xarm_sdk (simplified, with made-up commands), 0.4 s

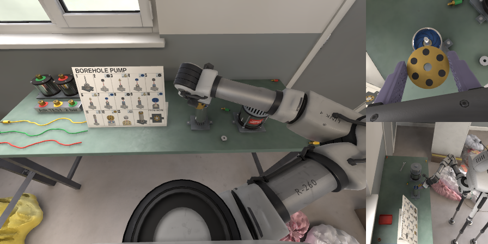R 675 -77 209, 53 -25 -81, -42 -91 0, 58. Base. Camera 247 -1 596, 63 -1 -78, -2 -100 0
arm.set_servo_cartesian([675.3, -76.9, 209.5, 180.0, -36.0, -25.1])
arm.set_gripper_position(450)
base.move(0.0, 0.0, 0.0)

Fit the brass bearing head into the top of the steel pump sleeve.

arm.set_servo_cartesian([705.7, -92.0, 210.4, 180.6, -35.8, -24.9])
arm.set_gripper_position(374)
base.move(0.1, 0.0, 0.0)
